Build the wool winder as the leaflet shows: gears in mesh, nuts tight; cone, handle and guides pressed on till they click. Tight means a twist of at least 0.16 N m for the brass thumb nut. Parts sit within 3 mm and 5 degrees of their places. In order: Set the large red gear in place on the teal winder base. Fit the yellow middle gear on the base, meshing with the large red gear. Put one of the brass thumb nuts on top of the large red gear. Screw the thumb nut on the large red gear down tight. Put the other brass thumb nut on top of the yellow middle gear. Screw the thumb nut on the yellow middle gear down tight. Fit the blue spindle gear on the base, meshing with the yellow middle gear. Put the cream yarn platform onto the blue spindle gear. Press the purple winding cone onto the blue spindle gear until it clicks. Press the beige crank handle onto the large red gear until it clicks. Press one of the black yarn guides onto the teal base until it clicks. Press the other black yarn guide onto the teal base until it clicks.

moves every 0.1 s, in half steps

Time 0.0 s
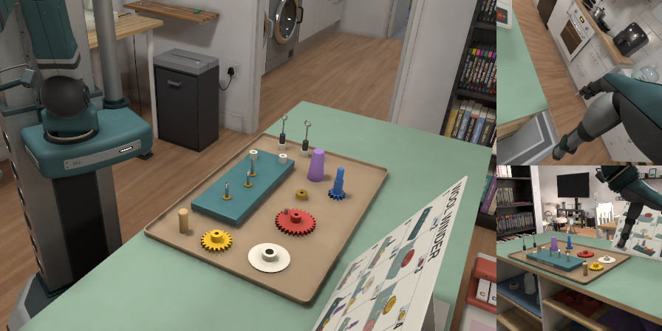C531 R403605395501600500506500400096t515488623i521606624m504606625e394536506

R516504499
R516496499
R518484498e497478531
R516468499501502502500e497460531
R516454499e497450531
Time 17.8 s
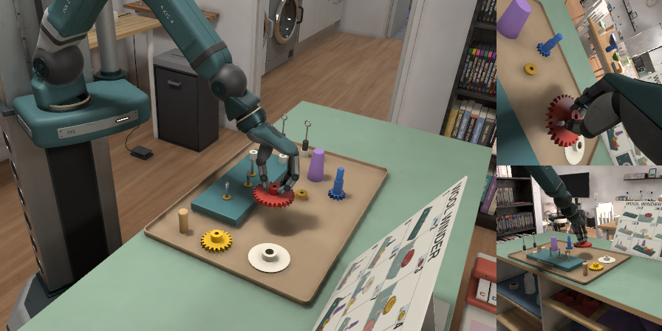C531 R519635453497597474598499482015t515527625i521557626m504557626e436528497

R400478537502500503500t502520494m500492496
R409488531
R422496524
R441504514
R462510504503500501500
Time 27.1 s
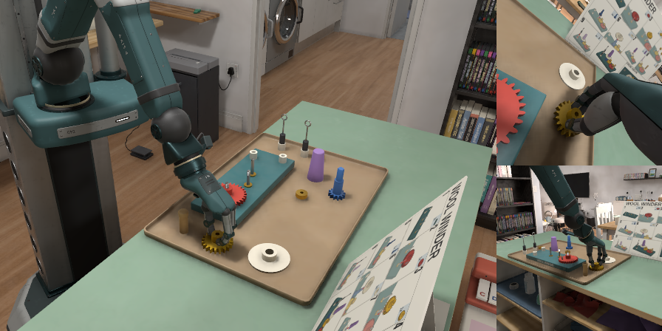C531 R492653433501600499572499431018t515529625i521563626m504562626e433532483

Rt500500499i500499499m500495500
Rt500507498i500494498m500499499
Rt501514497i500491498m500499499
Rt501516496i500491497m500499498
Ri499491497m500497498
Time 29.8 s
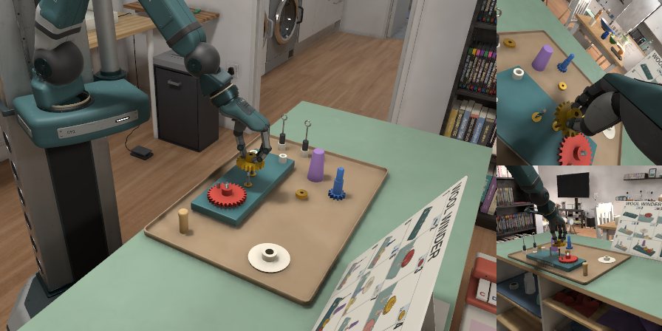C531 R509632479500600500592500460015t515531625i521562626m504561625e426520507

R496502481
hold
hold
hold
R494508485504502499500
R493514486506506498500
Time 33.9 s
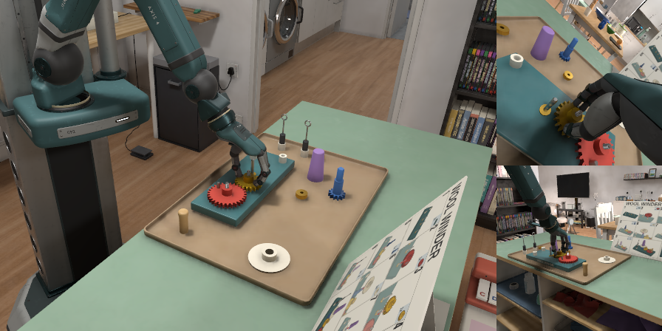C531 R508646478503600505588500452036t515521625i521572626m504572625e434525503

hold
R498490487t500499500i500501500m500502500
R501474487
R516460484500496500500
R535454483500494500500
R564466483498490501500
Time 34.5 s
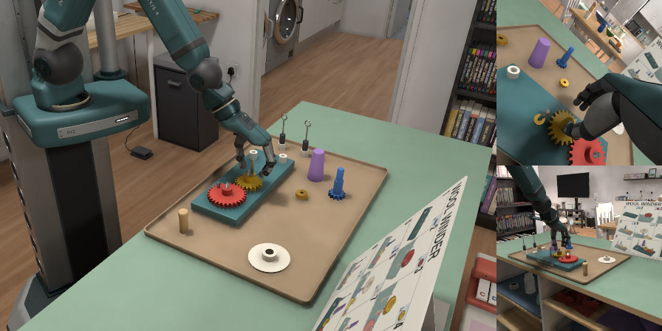C531 R512638478503600505589500454038t515520625i521573626m504574625e431523504

R585484483497486502500
R596510480495484503500
R596528480494484502500
R581540483496488501500
R562546484499492498500
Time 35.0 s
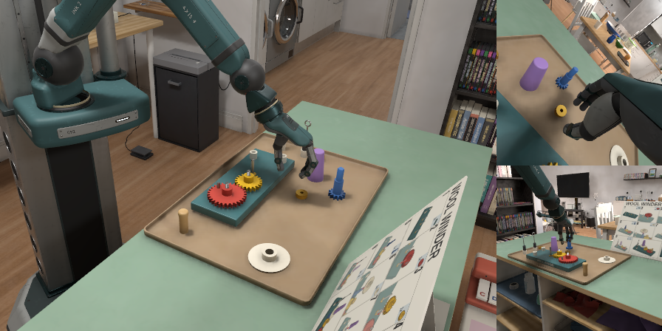C531 R535640476499600501594501465038t515520625i521573626m504574625e446533502

R538542484
R521534485
R507518485502498499500
hold
hold
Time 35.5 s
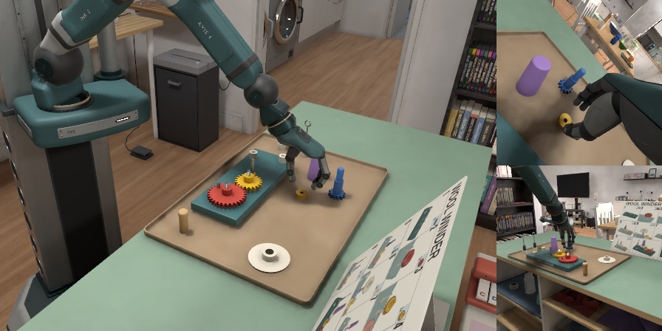C531 R540647476500600500594500466038t515520625i521573626m504574625e452539500

R498514487
R498524487
R499536484501498497500
R497540485
R497536485
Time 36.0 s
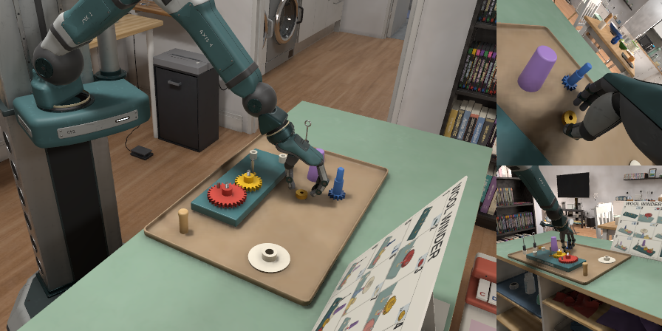C531 R540653476501600500594499467038t515520625i521573626m504574625e454541499

R498526487
R500514486
hold
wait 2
Rt501507500i500494500m500495500
hold
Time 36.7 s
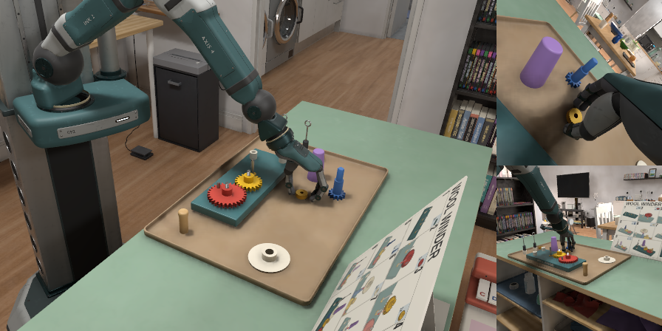C531 R541656476501600500594499467035t515522625i521572626m504573625e456543499

Rt500506500i500494500m500495500
Rt500501500i500494500m500495500
Ri500494500m500495500
Rm500495500
Ri500500499m500495500
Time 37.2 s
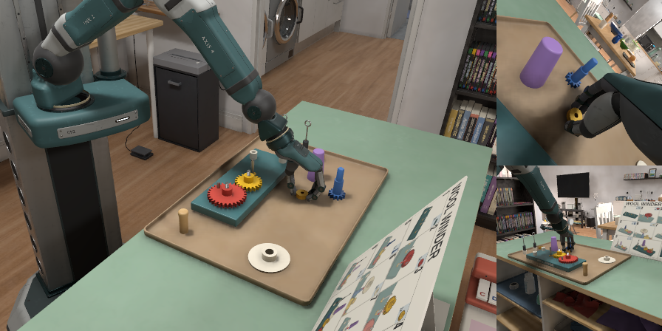C531 R541656476501600500594499467023t515525625i522563626m504564625e455543499

Rm500495500
Rt500503499i499497499m500500499
Rt500509498i499494499m500499499
Rt501513497i499492498m500498498
Rm500497499
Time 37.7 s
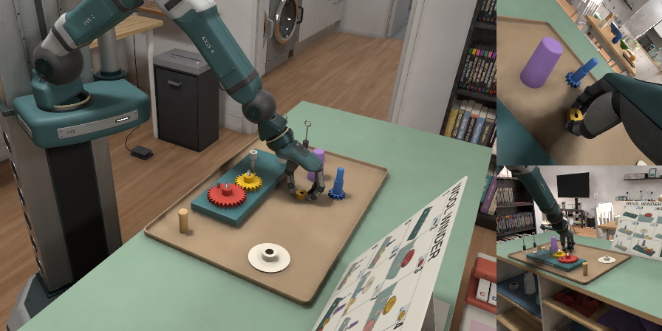C531 R541656476501600500594499467021t515527624i521562625m504563625e455543499

R497496485t501511498
R494484485t501510498
R482468481501500502500
R464454476503502501500
R441448470502506499500
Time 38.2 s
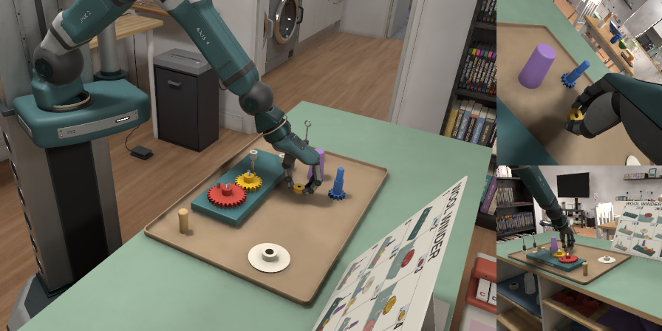C531 R537649475500600500594499466021t515527625i521562625m504563625e451538500

R420450465502508499500
R411456462501510502500t501511497i500492498m501496499
R405460461501510502500t501513497i500491498
R404466459501512502500t501514496i500490497
R401472459501514502500m500495498
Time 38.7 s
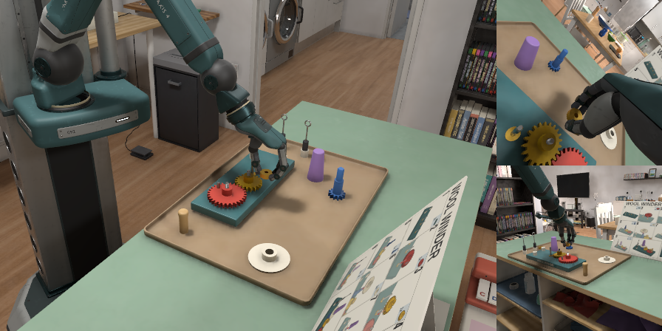C531 R516637470501600499590499457020t515527624i522562626m504563625e434525502

R407482460502512503500
R417490465501512502500
R435498469501510502500
R453506474501506502500
R471508479501504502500t501513497i499492497m500496498
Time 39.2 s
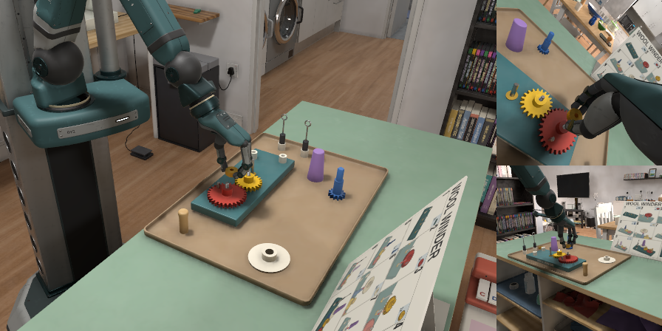C531 R498635465500600500586500449020t515527624i522562625m504562625e422519503

Rt501510498i499493498m500497499
R493504486
hold
hold
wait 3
R496502491
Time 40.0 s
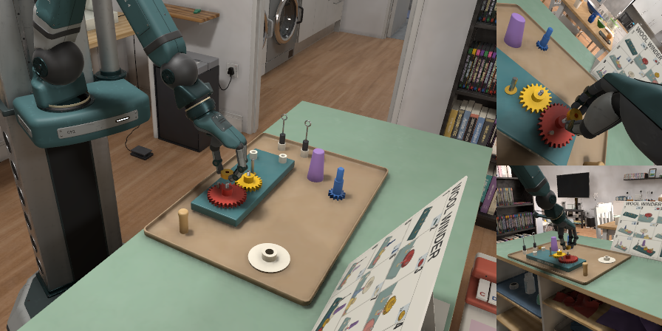C531 R496635464500600500585500448020t515527625i521562625m504562625e422519503

hold
hold
hold
R498508489501502497500
R498512489501504494500
R498516489
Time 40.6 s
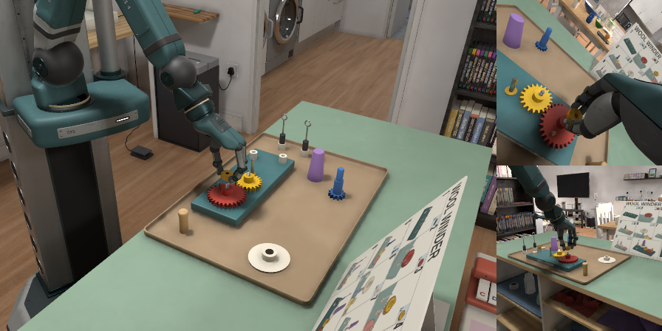C531 R496636465502600500584498446020t515527625i521562625m504562625e422519503

R497516488501502497500
R497516488
R498514489
R498514489502500499500
R498514489
